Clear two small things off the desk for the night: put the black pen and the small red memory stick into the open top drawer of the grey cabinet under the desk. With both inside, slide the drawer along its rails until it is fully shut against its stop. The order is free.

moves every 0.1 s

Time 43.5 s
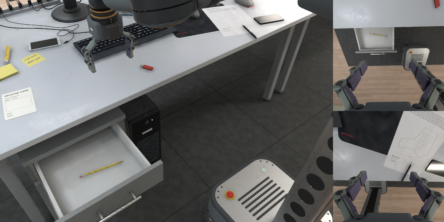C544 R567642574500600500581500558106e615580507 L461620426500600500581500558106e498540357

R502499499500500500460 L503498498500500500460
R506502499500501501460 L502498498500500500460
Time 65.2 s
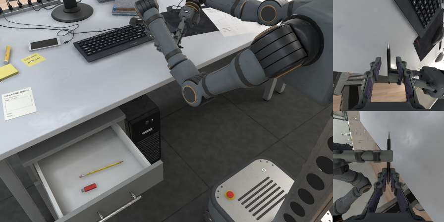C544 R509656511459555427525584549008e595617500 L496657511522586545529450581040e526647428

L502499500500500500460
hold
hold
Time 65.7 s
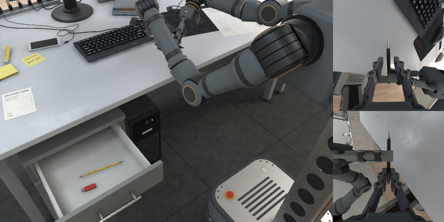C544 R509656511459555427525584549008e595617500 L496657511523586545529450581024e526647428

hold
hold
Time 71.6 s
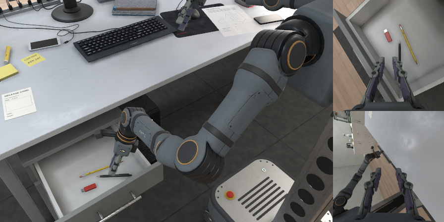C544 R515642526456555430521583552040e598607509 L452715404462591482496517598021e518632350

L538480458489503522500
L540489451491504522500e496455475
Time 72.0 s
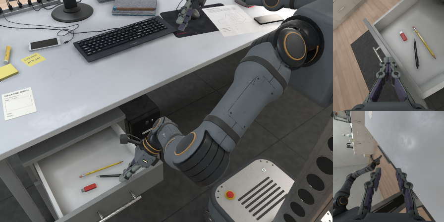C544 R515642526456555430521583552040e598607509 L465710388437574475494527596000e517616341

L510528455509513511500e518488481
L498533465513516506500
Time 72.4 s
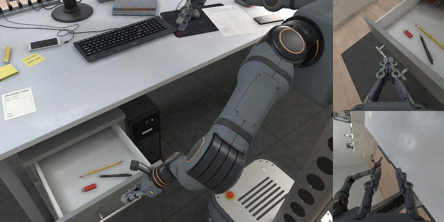C544 R515642526456556430521583552040e598607509 L466720375427568496508515599000e523614335

L486519499514516497500
L488511505511513497500
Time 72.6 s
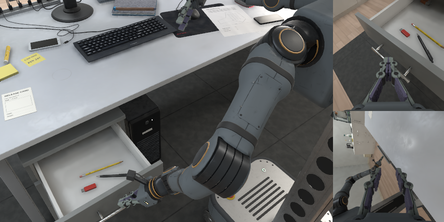C544 R515642526456556430521583552040e598607509 L463724375428569509518506598000e525615334

L490505509507509498500
L489501513503506499500
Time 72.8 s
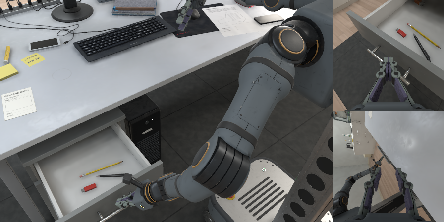C544 R515642526456556430521583552040e598607509 L462725375430569515523502597000e525615334

L486499519501504500500
L482498526500504500500
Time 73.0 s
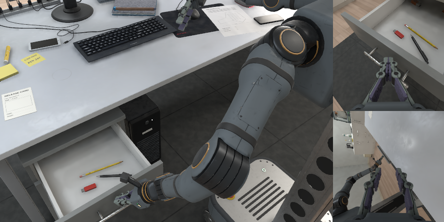C544 R515642526456556430521583552040e598607509 L459726378431569519527500596000e525617335

L478499532500504500500
L474498537500505500500
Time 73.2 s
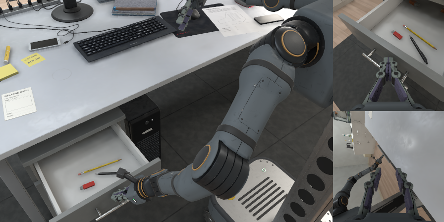C544 R515642526456556430521583552040e598607509 L456726383431570520529500596000e525620336

L474498537501506500500
L475497536501506500500
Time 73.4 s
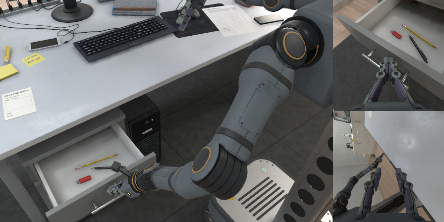C544 R515642526456556430522583552040e598607509 L451726389432570522531500595000e526624338

L477498533501505500500
L478497531500505501500
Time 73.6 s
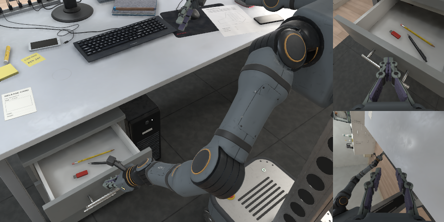C544 R515642526456556430522583552040e598607509 L447726395433570525535500594000e526628341

L479498529500504501500
L480498529500504501500
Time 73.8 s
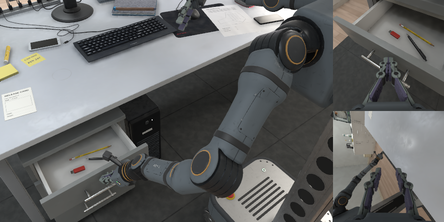C544 R515642526456556430522583552040e598607509 L443726400433570526537500593000e526632343

L481498528500504500500
L481498528500504500500
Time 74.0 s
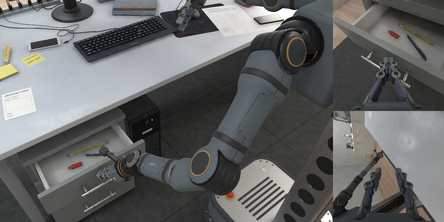C544 R515642526456556430522583552040e598608509 L441726403434570527538500592000e526636347

L481497527500505500500
L481497528
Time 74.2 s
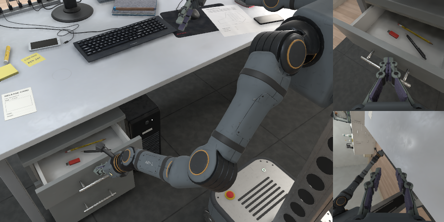C544 R515642526456556430522583552040e598608509 L437726409435570529541500591000e525639350

L481498528500504501500
L480498529500504501500
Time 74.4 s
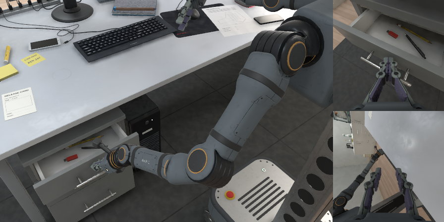C544 R515642526456556430522583552040e598608509 L433726414435570531543500590000e525642354

L480498529500505500500
L480498529500505500500
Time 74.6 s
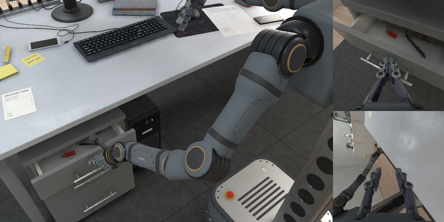C544 R515642526456556430522583552040e598608509 L430726417436570532544500590000e524645360

L480498528500505500500
L482498527500504501500
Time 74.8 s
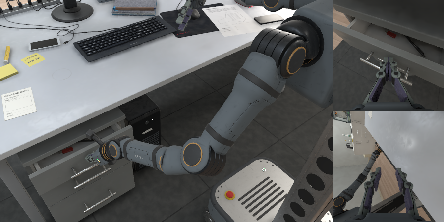C544 R515642526456556430522583552040e598608509 L426726423437570534548500588000e522647365

L484497524500504501500
L486497521
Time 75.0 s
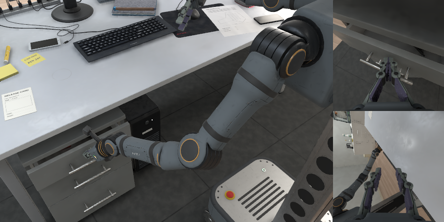C544 R515642526456556430522583552040e598608509 L423726428438570536550500587000e521648370

L488497517500502500500
L491498515500502500500
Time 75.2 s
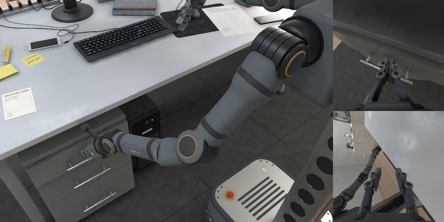C544 R515642526456556430522583552040e598608509 L421726430438569536551500586000e519649374

L493498511500502500500
L495498509
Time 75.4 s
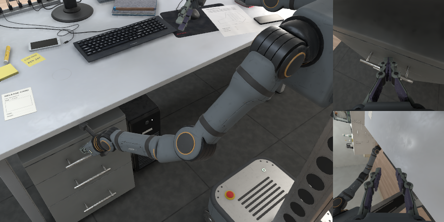C544 R515642526456556430522583552040e598608509 L419726433439570537552500585000e518649377

L497498506
hold
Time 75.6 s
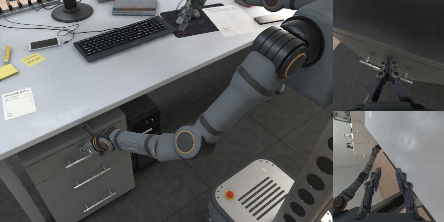C544 R515642526456556430521583552040e598608508 L419726433439570537552500585000e518649378

hold
hold
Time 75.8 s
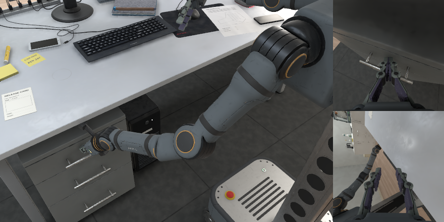C544 R515642526456556430521583552040e598607508 L419726433439570537552500585000e518649378

L498498503
R501499499 L502497497
L508495489501500501540
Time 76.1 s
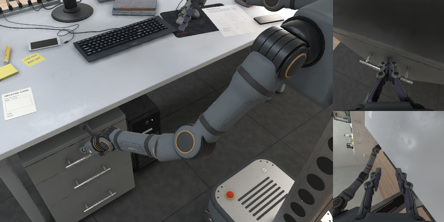C544 R515642526455556430521583552040e598607509 L419726433439570537552500585000e518649378

R502499499 L517492476
L526491464
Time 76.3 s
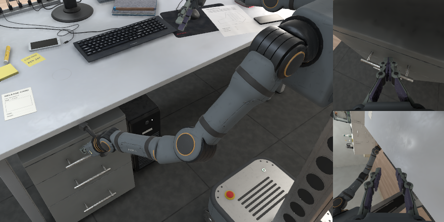C544 R514642526456555430522583552040e598608508 L421725431439570538552500585000e519648373

L527490466
R503498498 L522493474
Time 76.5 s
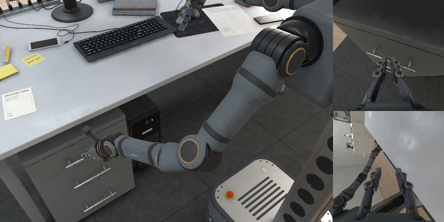C544 R515642526456555430521583552040e598608509 L425724424438569537552500585016e521645364

L514495485
hold
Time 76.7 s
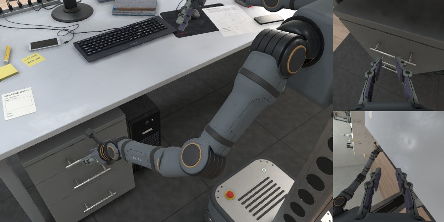C544 R515642526456556430521583552040e598608508 L428723421438569538552500585040e521643360

hold
hold
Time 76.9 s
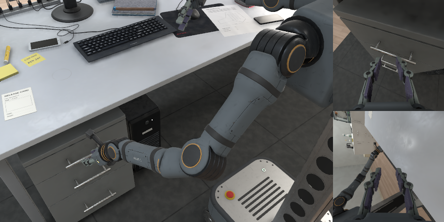C544 R515642526456555430521583552040e598608509 L428723420439569538552500585040e522643359

hold
hold
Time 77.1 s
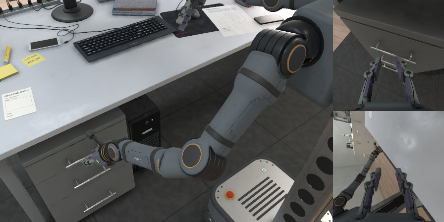C544 R515642526456556430521583552040e598608509 L428723420439569538552500585040e522643359

hold
hold
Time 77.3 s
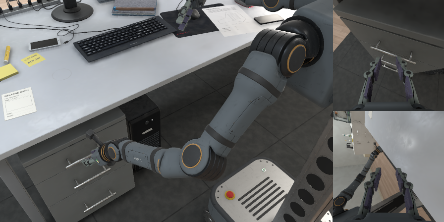C544 R515642526456556430521583552040e598608509 L428723420439569538552500585040e522643359

hold
hold
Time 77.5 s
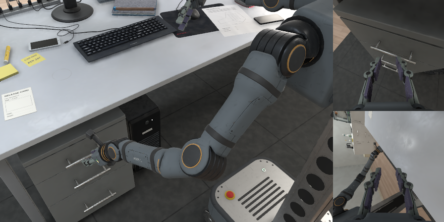C544 R515642526456556430521583552040e598608509 L428723420439569538552500585040e522643359

hold
hold
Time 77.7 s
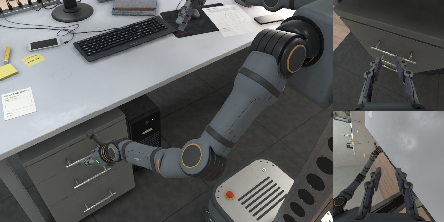C544 R515642526456556430521583552040e598608509 L428723420439569538552500585040e522643359

done
